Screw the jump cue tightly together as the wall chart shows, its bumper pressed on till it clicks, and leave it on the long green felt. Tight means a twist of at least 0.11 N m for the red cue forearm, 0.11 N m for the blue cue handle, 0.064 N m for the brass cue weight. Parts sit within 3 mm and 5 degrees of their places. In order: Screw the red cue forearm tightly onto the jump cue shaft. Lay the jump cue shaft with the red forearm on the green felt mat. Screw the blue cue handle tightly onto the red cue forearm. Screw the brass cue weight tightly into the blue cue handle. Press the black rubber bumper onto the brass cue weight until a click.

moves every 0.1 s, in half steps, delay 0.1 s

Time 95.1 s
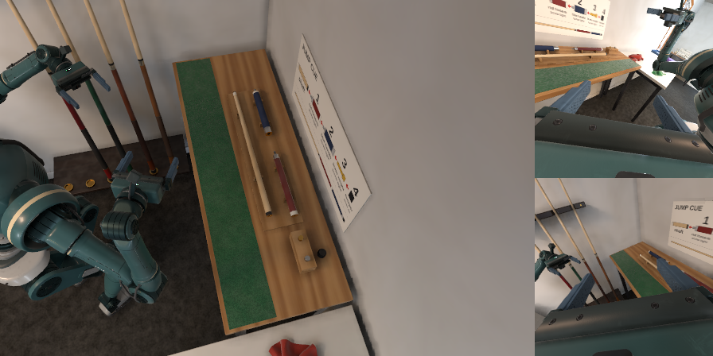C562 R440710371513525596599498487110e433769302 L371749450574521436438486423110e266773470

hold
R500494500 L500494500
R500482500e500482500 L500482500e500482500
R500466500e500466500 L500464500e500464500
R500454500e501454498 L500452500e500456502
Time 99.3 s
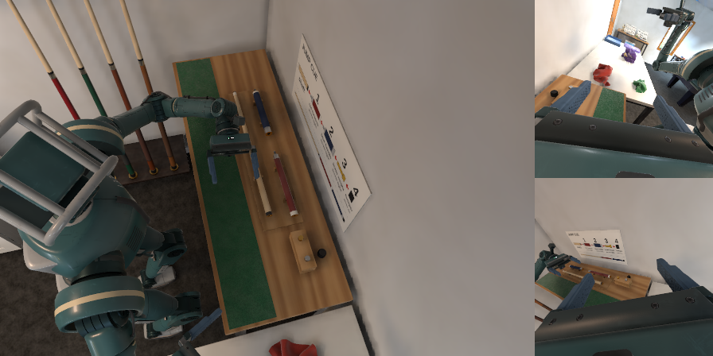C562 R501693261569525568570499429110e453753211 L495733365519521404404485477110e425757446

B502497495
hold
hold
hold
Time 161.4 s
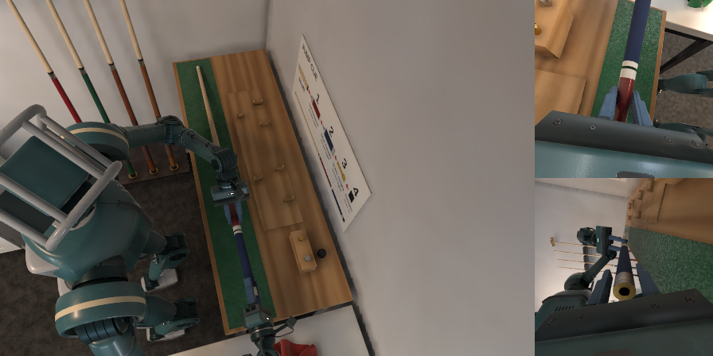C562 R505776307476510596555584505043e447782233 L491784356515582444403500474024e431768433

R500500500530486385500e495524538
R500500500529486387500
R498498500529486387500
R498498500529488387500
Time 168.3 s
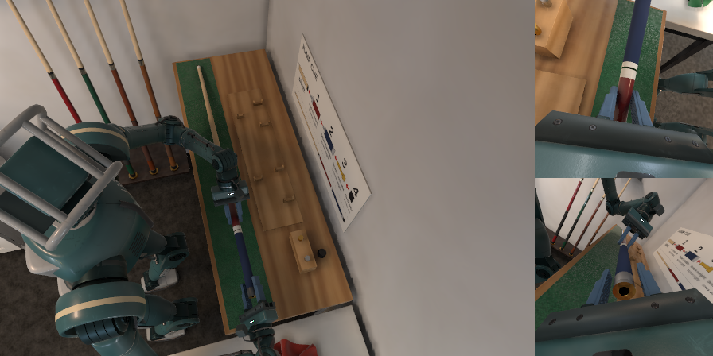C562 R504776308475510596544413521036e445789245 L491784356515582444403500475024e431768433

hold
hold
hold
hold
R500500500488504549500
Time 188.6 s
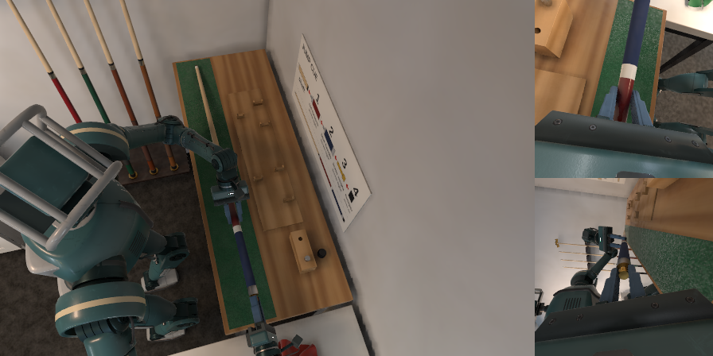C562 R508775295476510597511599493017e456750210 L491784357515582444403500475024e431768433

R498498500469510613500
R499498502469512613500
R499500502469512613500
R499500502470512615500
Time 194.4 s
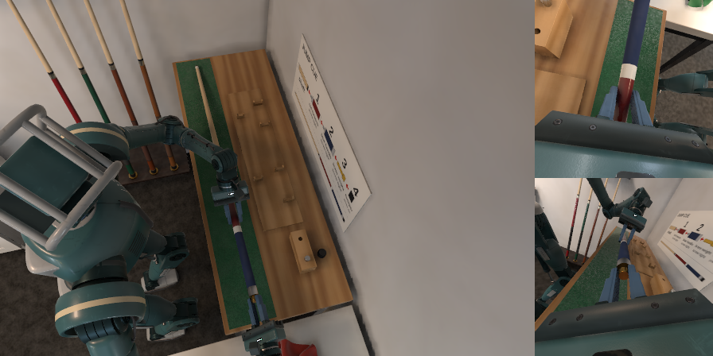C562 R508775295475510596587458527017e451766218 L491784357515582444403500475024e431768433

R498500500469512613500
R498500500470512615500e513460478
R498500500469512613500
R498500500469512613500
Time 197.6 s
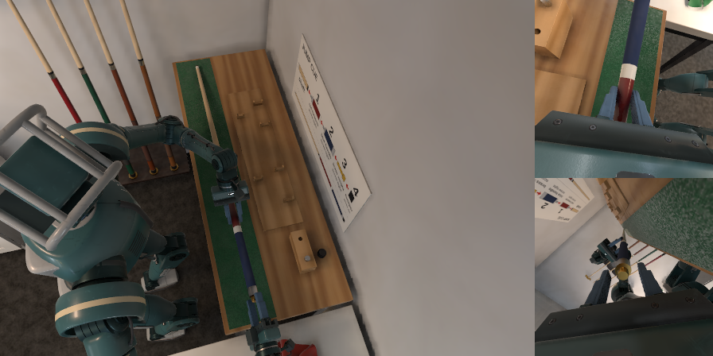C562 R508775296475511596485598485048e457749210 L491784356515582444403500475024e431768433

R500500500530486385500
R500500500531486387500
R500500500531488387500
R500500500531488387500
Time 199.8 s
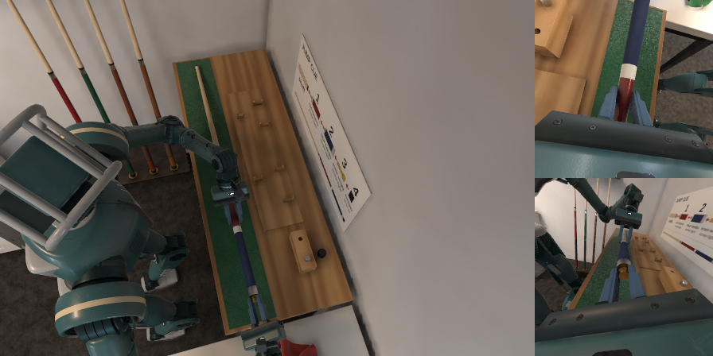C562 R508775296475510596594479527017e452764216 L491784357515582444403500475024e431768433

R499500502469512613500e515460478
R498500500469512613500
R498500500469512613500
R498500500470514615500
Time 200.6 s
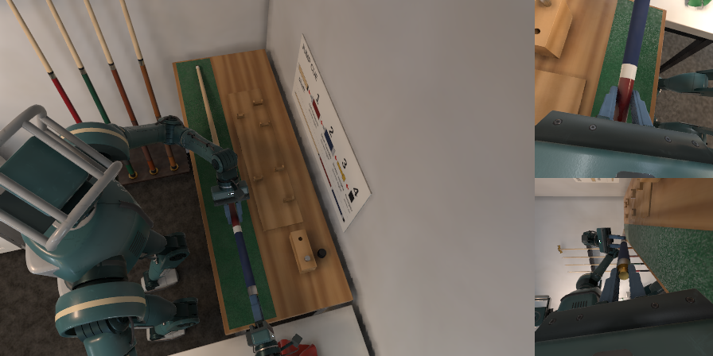C562 R508775296475510596502599490017e457750210 L491784357515582444403500475024e431768433

R498500500469512613500
R498500500469512613500
R499500502469512613500
R499500502469512613500
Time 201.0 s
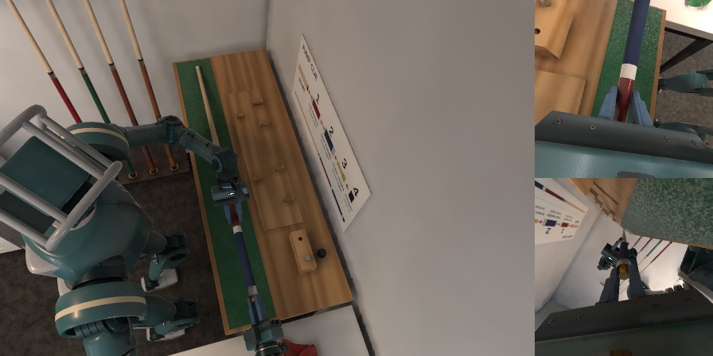C562 R508775296475510596425561474017e459746209 L491784357515582444403500475024e431768433

R498500500469512613500
R498500500469512613500
R499500502469512613500
R499500502470512609500
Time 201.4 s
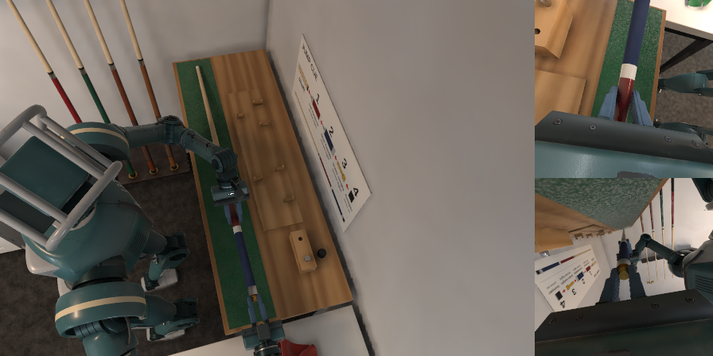C562 R508775296475510596405477478017e460743209 L491784357515582444403500475024e431768433

R499500502475508589500
R498500500482506565515
R498500500491502535506
hold
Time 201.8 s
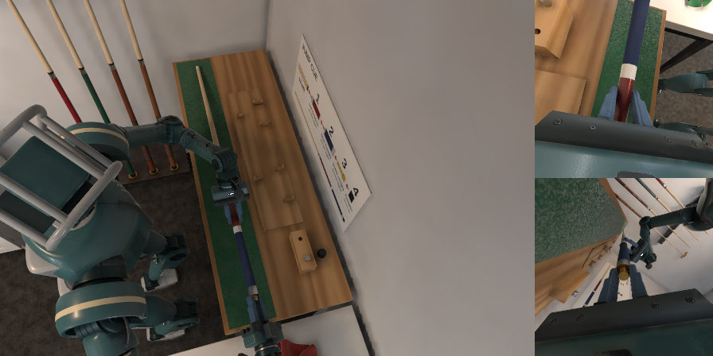C562 R508775296474511596428432488026e461741209 L491784356515582444403500475024e432769433

R500500502500500500500
R500500502502500491525
R500500500513494453500
R500500500523490413500
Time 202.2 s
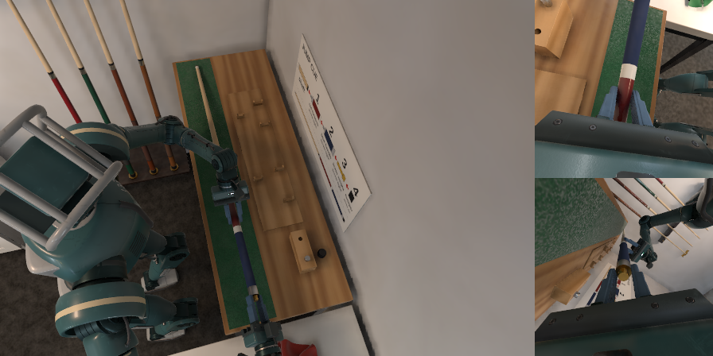C562 R508775296474511596419443485035e461742209 L491784357515582444403500475024e431769433

R500500500528488394500
R500500500530488391500
R500500500530488391500
R500500500528488392500
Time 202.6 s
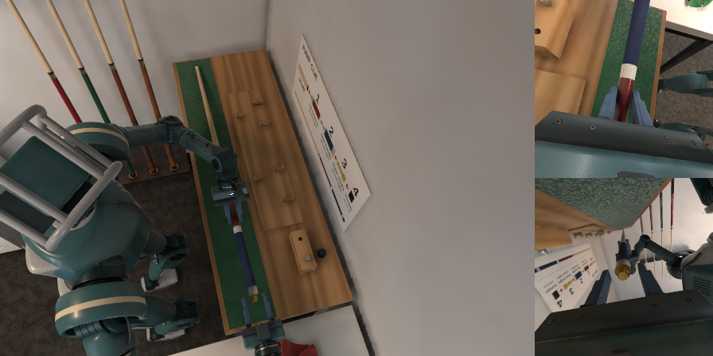C562 R508775296475511596407523473048e459745209 L491784356515582444403500475024e431769433

R500498500530488391500e496508501
R500500500530488393500
R500500500530488393500
R500500500530488391500
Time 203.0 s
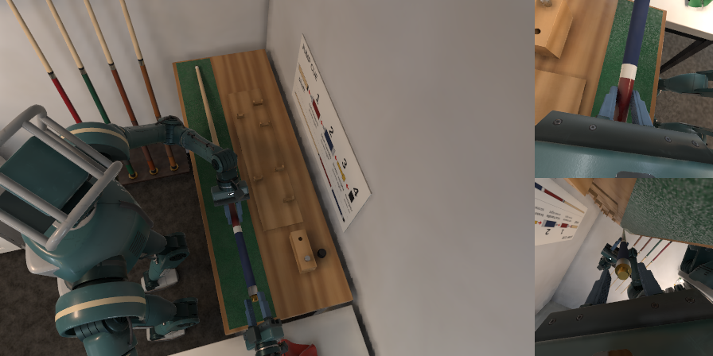C562 R508775296474510596457588479048e458748210 L491784356515582444403500475024e431769433

R500500500530488391500
R500500500528488392500
R500500500530488391500
R500500500530488391500
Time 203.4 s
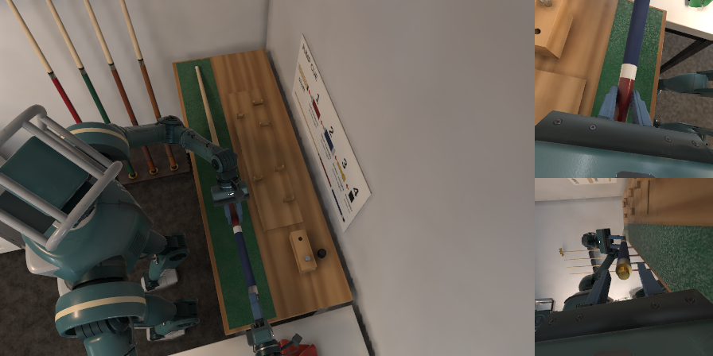C562 R508775296474510596538592500048e456753211 L491784356515582444403500475024e431769433

R500500500530488391500
R500498500528488392500
R500498500530488391500
R500500500530488391500
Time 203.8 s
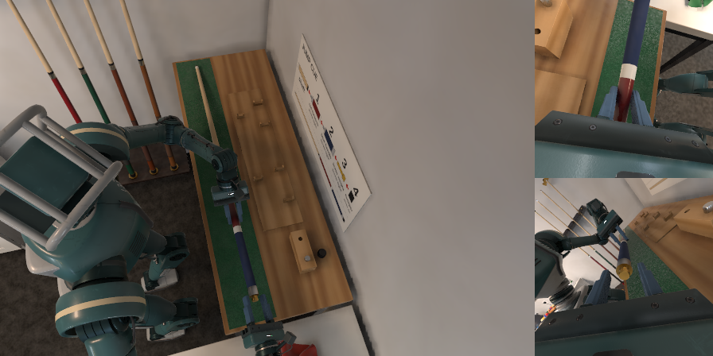C562 R508775296475510596592533521048e453759213 L491784356515582444403500475024e431769433

R500500500530488391500
R500500500528488392500e490528517
R500500500528488392500
R500500500528486392460
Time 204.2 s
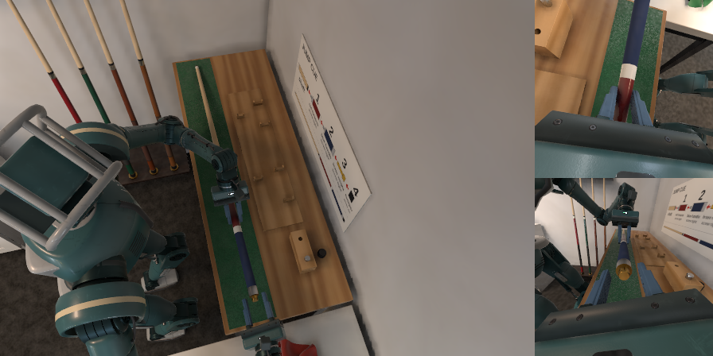C562 R508775296475510596583451527048e451766217 L491784356515582444403500475024e431768433

R500500500530486391460
R500500500528488400460
R500500500517494438500
R500500500505498478500
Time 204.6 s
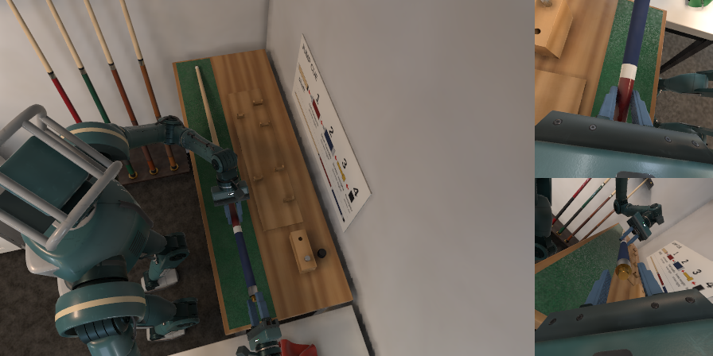C562 R508775296475510596530406518040e449773223 L491784356515582444403500475024e431768433

R500500500499500496460
hold
R498500500500500502500
hold
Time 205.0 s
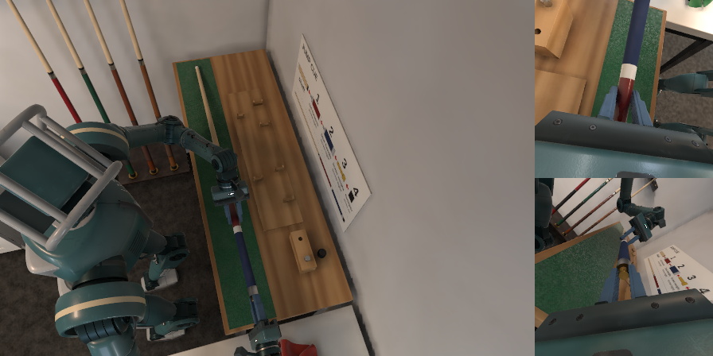C562 R508775296475511596529406518017e449773223 L491784356515582444403500475024e431768433

hold
hold
R500498502489504544500
R500498502477510588500
R498500500473512604500
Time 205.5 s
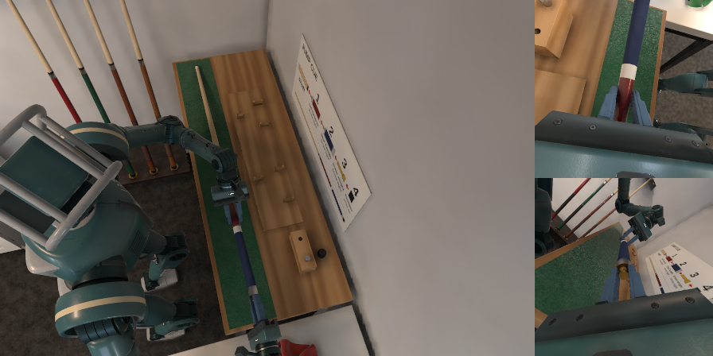C562 R508775296474511596550416523017e450770220 L491784357515582444403500474024e431768433

R498500500472512606500e511462472
R498500500472512606500
R498500500474512606500
R499500502472512608500
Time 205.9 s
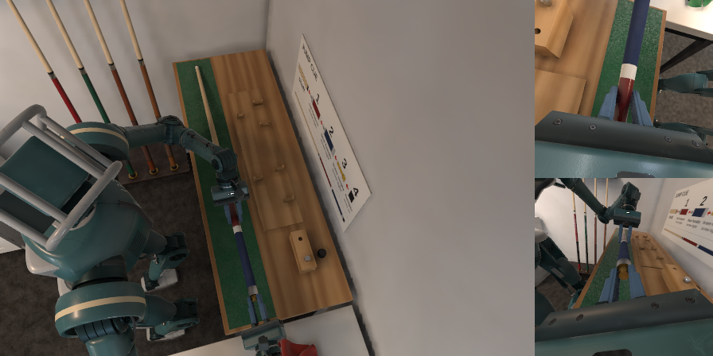C562 R508775296474511596595484527017e452762215 L491784357515582444403500475024e431768433

R500498502472512608500
R499500502472512606500
R498500500471512605500
R498500500471512605500
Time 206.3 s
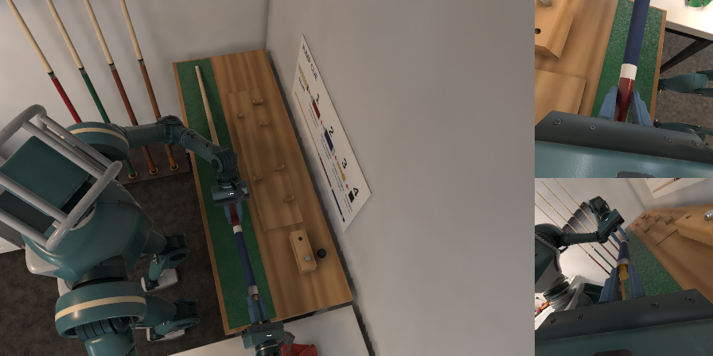C562 R508775296474510596577563514017e455755212 L491784357515582444403500475024e431768433

R499500502472512606500
R499500502472512606500
R499500502471512605500
R499500502472512606500
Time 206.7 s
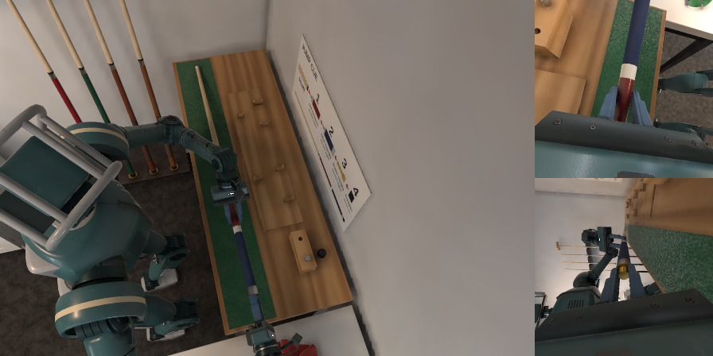C562 R508775296475510596508599492017e457750210 L491784357515582444403500475024e431768433

R499500502472512606500
R499500502471512605500
R499500502471512605500
R499500502472512606500
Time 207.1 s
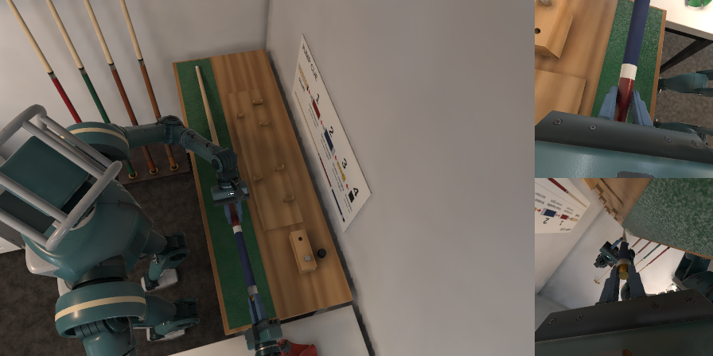C562 R508775296475510596434571475017e458746209 L491784357515582444403500475024e431768433

R499500502470512609500
R499500502470510607500
R499500502473510604500
R499502502474510593500
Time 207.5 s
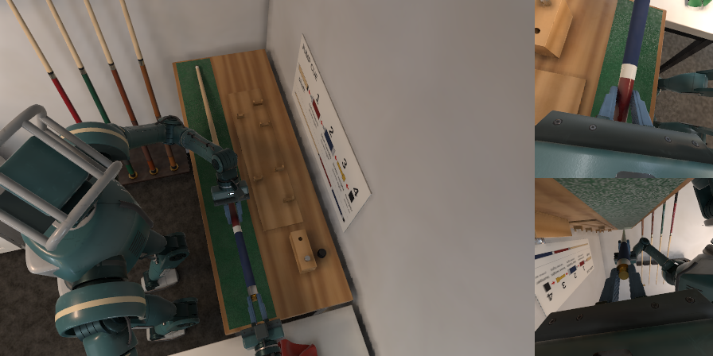C562 R508775296475511596403496475017e460743209 L491784357515582444403500475024e431768433

R499500502477508580500
R498500500483506562500
R498500500487504547500
R499500502492502525500
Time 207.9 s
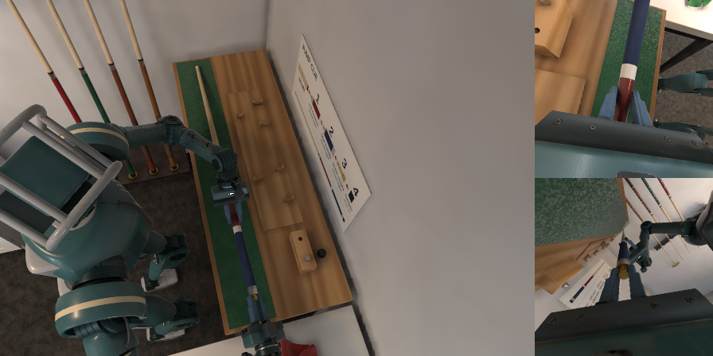C562 R508775296475510596419443485017e461742209 L491784357514582444403500475024e431768433

hold
hold
R498502500500500500527
hold
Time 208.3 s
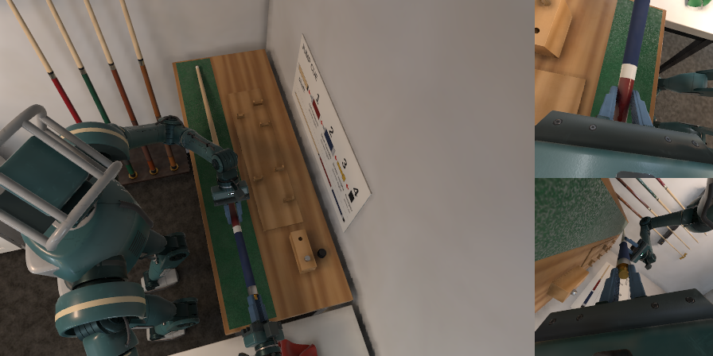C562 R508775296475511596424437487017e461742209 L491784357514582444403500475024e431768433

hold
R499500502
hold
hold
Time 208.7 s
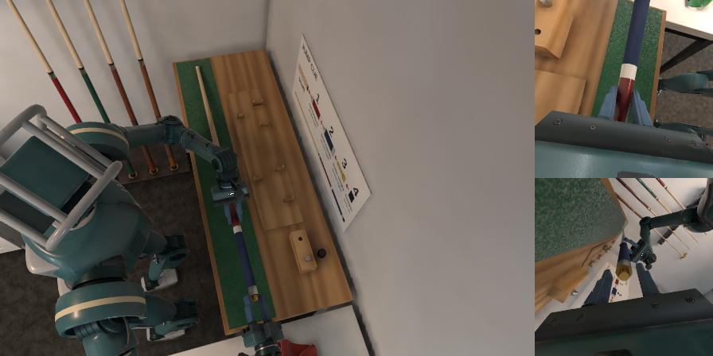C562 R508775296475511596424437487044e461742209 L491784356515582444403500475024e431768433

R501498496501500498500
R506496482503498487500
R518494466508496473500
R547482475511496454500
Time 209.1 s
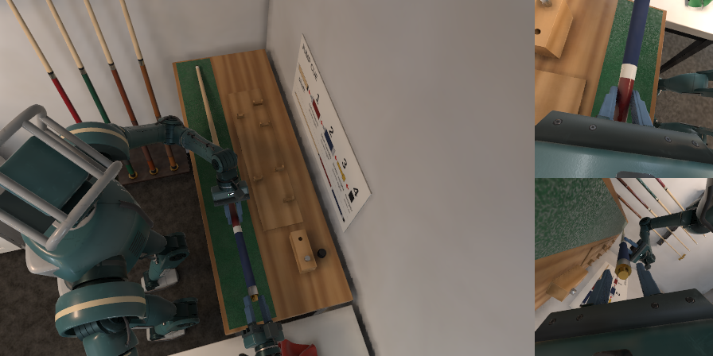C562 R509775294475511596420442485044e461741209 L491784356515582444403500475024e431768433

R573476496511494437500
R581486525498492422500
R576500546483492409500
R568512557469490405500e545488530
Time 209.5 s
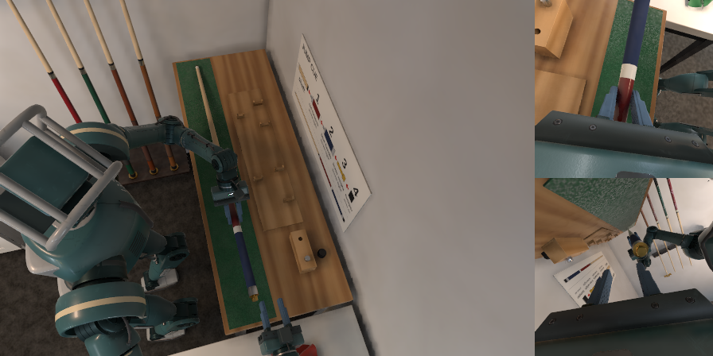C562 R524772295477521595403489479044e469745216 L491784356515582444403500475024e431768433

R563520558459486405500
R558522557454478409500
R558522555448470412500
R559522553446462419500
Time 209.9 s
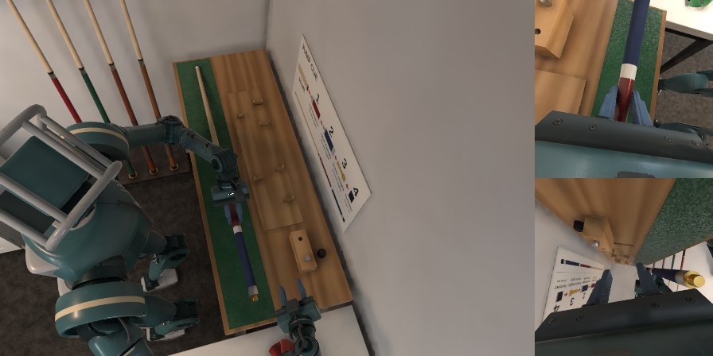C562 R537776308493560579421545459044e480741224 L491784356515582444403500475024e431768433

R559520553444456426500
R559520553437450432500
R559518551433446441500
R556516550431442450500
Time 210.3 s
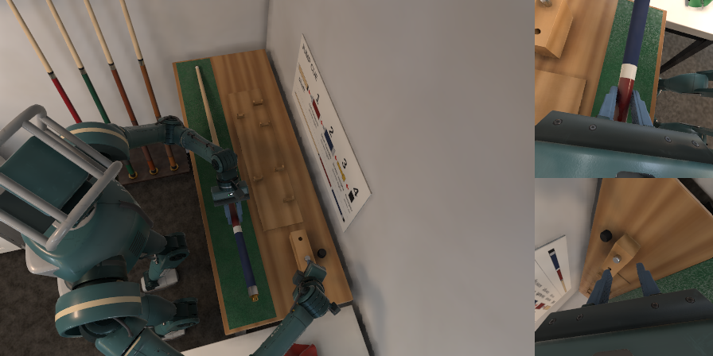C562 R550780319511588546471547417044e494736243 L491784356515582444403500475024e431768433

R554518550431442458500
R543528555443454471500
R527538557461468483500
R513538544480484493500
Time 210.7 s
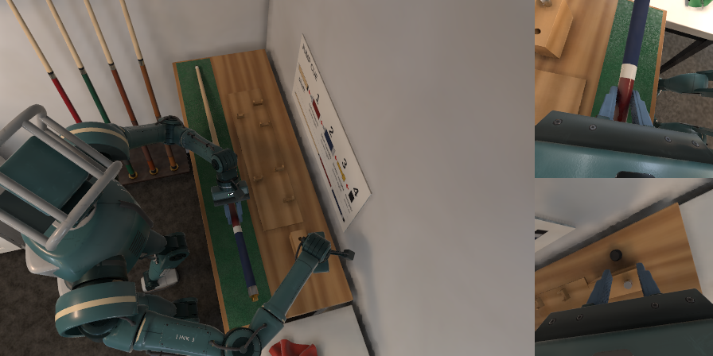C562 R561785331524596510515507401044e501731269 L491784357515582444403500475024e431768433

R503528528493496498500
R499516513
hold
R500502500500500500500
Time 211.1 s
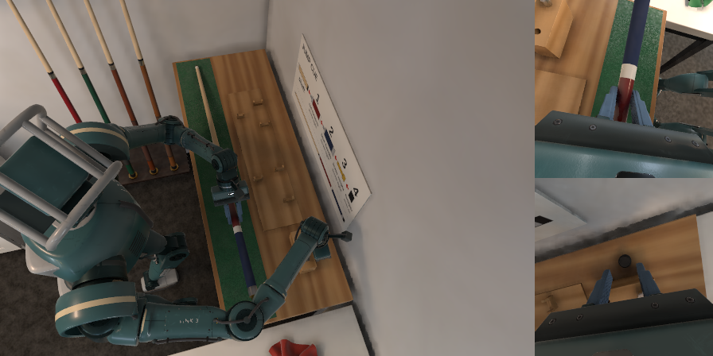C562 R562790336526596506520500402044e501732274 L491784356515582444403500475024e431768433

hold
R498504500
R502516500500500498500
R506528499
R508536500500500498500
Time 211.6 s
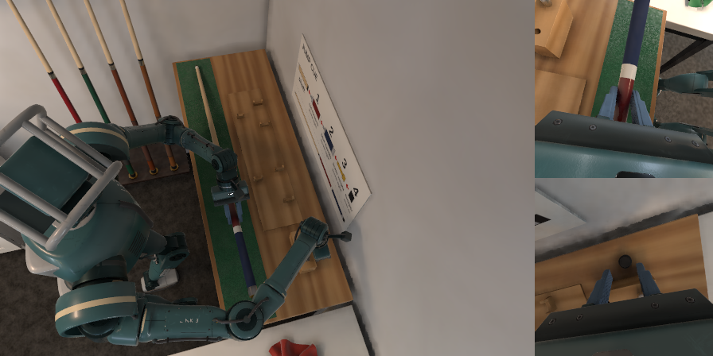C562 R562792336527596505520500402044e500734275 L491784356515582444403500475024e431768433

R508536500
R508532500
R506528500
R505524503
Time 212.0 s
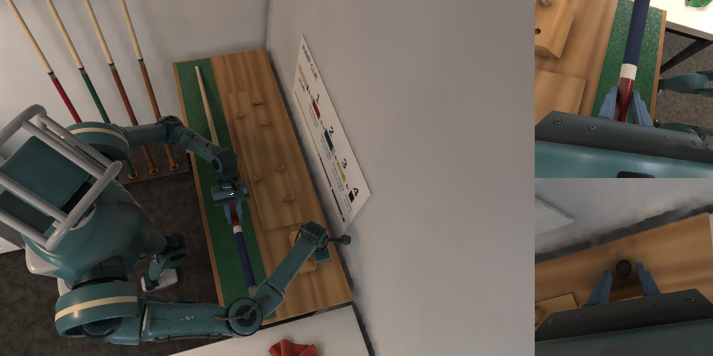C562 R564800336527596505520500402044e500737278 L491784356515582444403500474024e431768433

R506520500
hold
hold
hold
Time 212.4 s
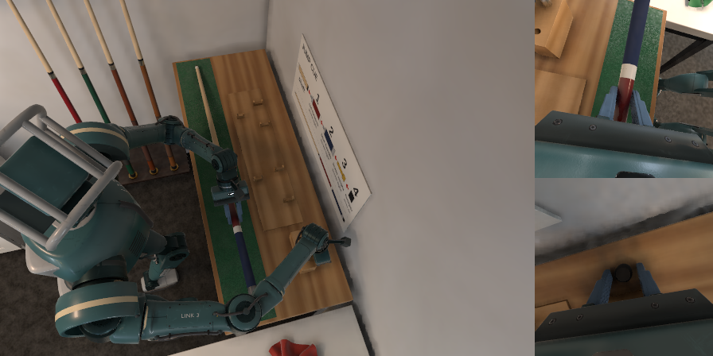C562 R565803336527596505520500402044e499739279 L491784356515582444403500474024e431768433

R500500500501500498460
R500500500501500498460
R500500500500500500460
R500500500500500500465
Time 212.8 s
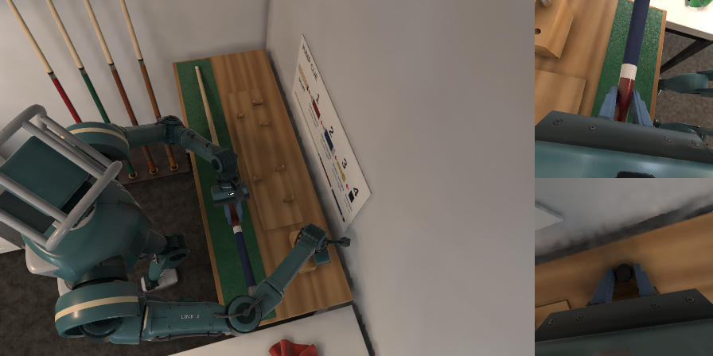C562 R565803336528596506520500402028e499739279 L491784356515582444403500474024e431768433

hold
hold
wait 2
R500482492
R501460481
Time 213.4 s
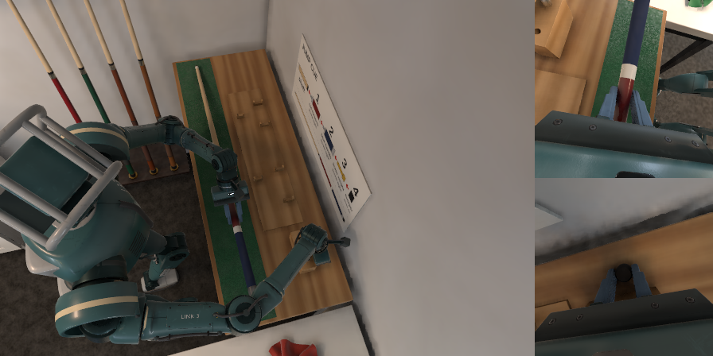C562 R565802336528596506520500402028e499738278 L491784357515582444403500474024e431768433

R502432468
R498418459500500502500
R486420452512500505500
R471436445527498508500
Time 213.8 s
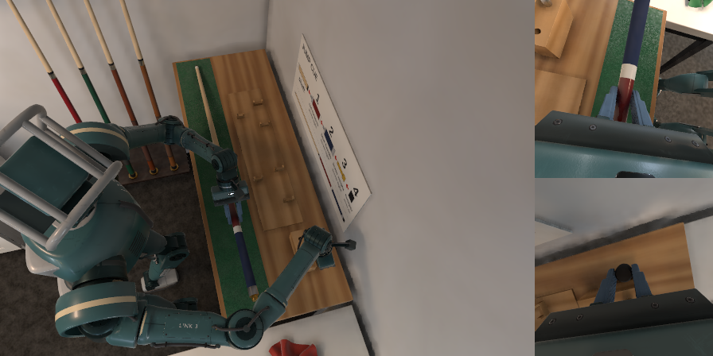C562 R564786327527596509520504402028e500731265 L491784357515582444403500474024e431768433

R450464441549498512500
R431488439564498517500
R422496439571496519500
R420494438575496520500
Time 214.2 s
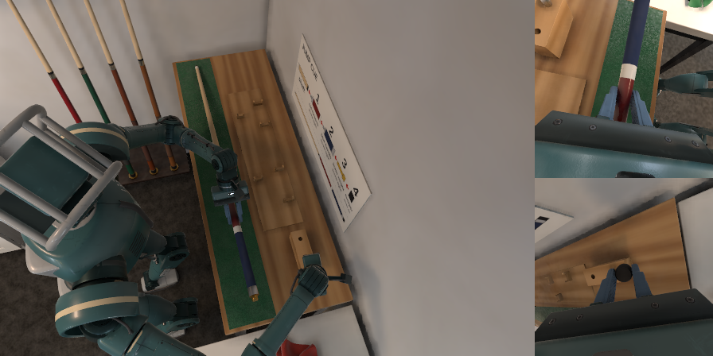C562 R551781314517585549519546413028e488737234 L491784356515582444403500474024e431768433

R422492438575496520500
R423492435573498518500
R425490435573498518500
R430488436570498517500
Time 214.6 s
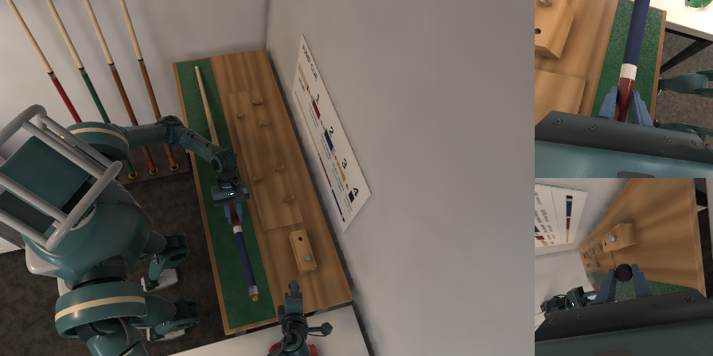C562 R534779300507548587511587451028e467742213 L491784356515582444403500474024e431768433

R441490441562498515500
R454492450551498512500
R470494464535500508500
R482496480520500505500
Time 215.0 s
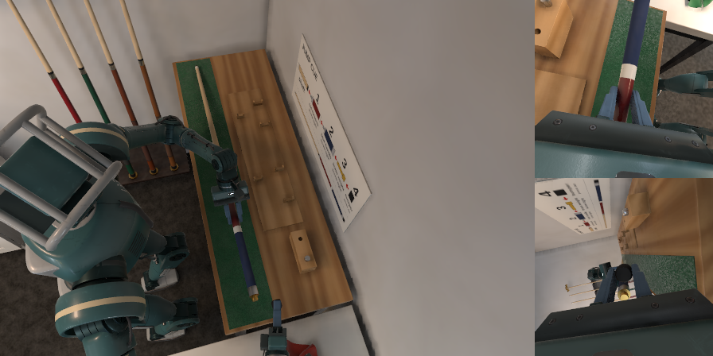C562 R524777290503513599504599486028e456744208 L491784356515582444403500474024e431768433

R491500490
R497500497502500501500
R500500500
hold
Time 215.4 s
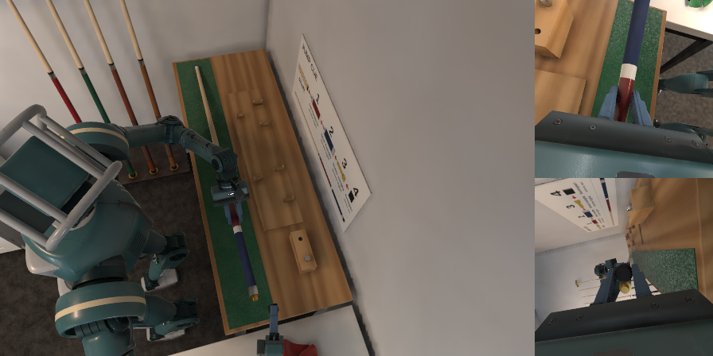C562 R523777288503510599502599490028e456745207 L491784356515582444403500474024e431768433

R498500500
R484498502
R468494502
R455492501
R451492500500498500500
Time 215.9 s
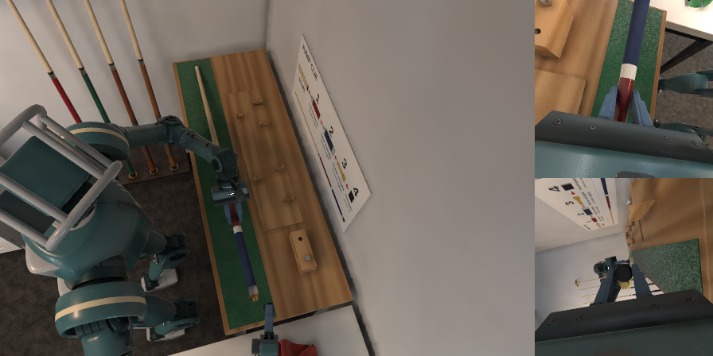C562 R517776289503510599503599490028e452740205 L491784356515582444403500474024e431768433

R460494504
R477496508
R489498507
hold
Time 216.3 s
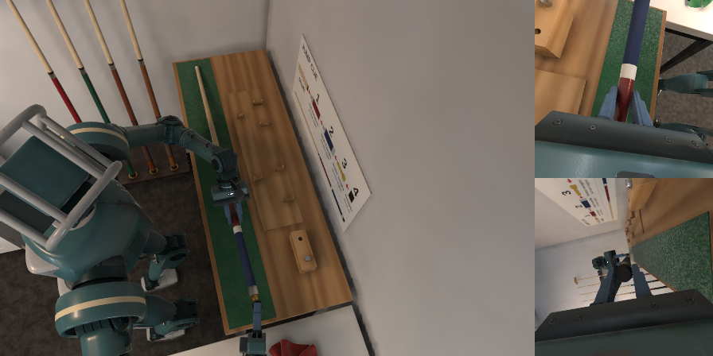C562 R511775290502510599503599490028e450736203 L491784356515582444403500474024e431768433

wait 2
R500500502
R498500507
R496500509
R496500509
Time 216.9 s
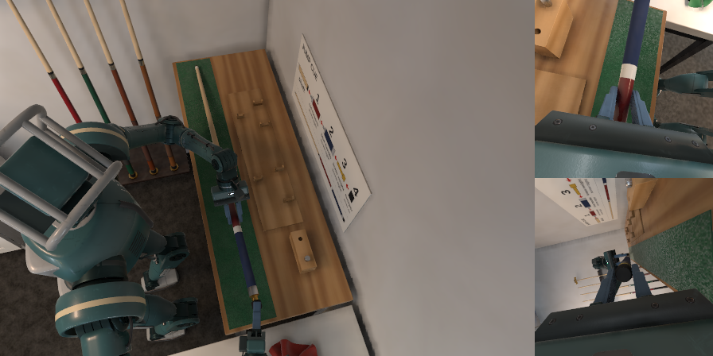C562 R511775291502510599503599490028e451736203 L491784356515582444403500474024e431768433

R497500511
R497502511
R496502509
R496500509
